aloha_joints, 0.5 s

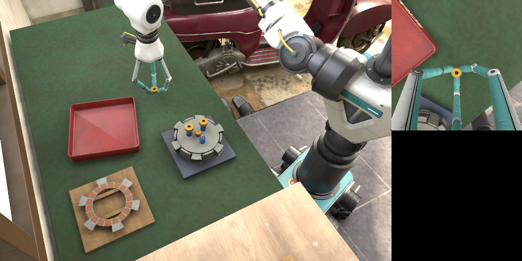R joints 50 112 -29 105 -72 89 13, 425 -512 49, 0 0 -100, -99 16 0, 17, tips 0 -15 199, 13 8 199, -13 8 199. Torso joints 131. Camera 814 87 787, -41 -42 -81, -73 68 2
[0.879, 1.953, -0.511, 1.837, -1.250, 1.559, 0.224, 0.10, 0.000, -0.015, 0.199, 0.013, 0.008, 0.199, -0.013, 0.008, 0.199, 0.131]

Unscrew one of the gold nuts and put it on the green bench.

[0.858, 1.954, -0.586, 1.864, -1.270, 1.464, 0.453, 0.01, 0.000, 0.002, 0.193, -0.011, -0.005, 0.188, 0.010, -0.006, 0.188, 0.131]
